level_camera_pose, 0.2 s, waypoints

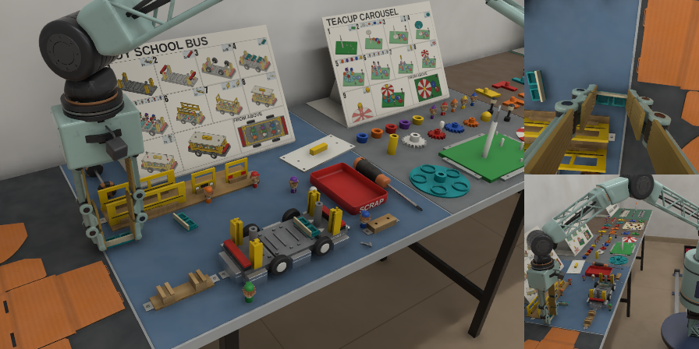R -253 543 659, 0 100 0, -87 0 -49, 51. Base. Camera 579, 1 54 84, 100 -2 0
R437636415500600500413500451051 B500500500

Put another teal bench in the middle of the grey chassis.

R440620415500600499412499452043
